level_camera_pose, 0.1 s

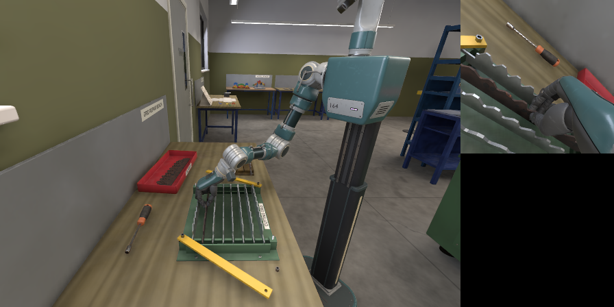R -81 497 693, -1 100 2, -100 0 -4, 0, tips 15 43 123, 23 55 125, 6 55 123, -9 41 57, -22 41 52. Base. Camera 553, 1 38 93, 100 -2 0
R480624423499600502400500496000t500500500i500500500m500500500r500500500l500500500 B500500500

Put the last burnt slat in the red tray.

R479620423499600501400499496000t508544467i496475487m498479487r499501499
